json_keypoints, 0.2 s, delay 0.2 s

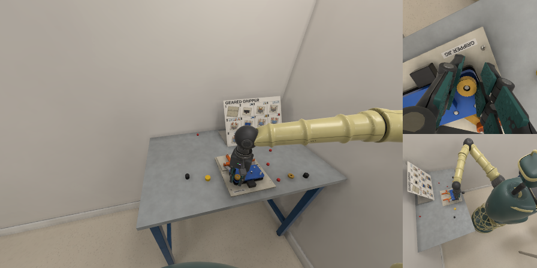R 538 -145 61, 0 0 -100, 43 90 0, 27. Base. Camera 138 3 576, 82 3 -57, 4 -100 0
{"arm": {"points": [537.6, -145.6, 181.3, 528.0, -166.5, 61.3, 548.1, -124.3, 61.4]}, "base": [0.0, 0.0, 0.000]}

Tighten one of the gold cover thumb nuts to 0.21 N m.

{"arm": {"points": [547.0, -139.3, 181.1, 537.7, -142.2, 61.0, 557.0, -136.1, 61.1]}, "base": [0.1, 0.0, 0.000]}
